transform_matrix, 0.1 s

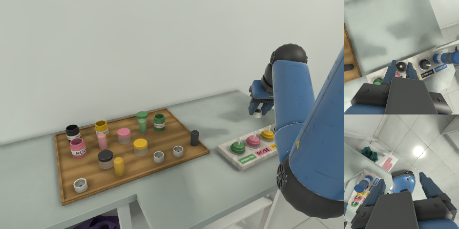R 637 -213 205, 0 0 -100, -17 -99 0, 94. L 551 165 122, 47 3 -88, 5 -100 -1, 30. Base. Camera -103 397 475, 86 6 -51, 8 -100 1
right matrix: 0.985 -0.170 0.002 0.637 -0.170 -0.985 -0.001 -0.213 0.002 0.000 -1.000 0.205; gripper: 0.094
left matrix: 0.879 0.048 0.474 0.551 0.039 -0.999 0.028 0.165 0.475 -0.006 -0.880 0.122; gripper: 0.030
base: 0.000 0.000 0.000

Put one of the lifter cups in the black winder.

right matrix: 0.985 -0.170 0.002 0.637 -0.170 -0.985 0.000 -0.213 0.002 0.000 -1.000 0.205
left matrix: 0.878 0.004 0.479 0.561 0.004 -1.000 0.001 0.113 0.479 0.001 -0.878 0.124; gripper: 0.026
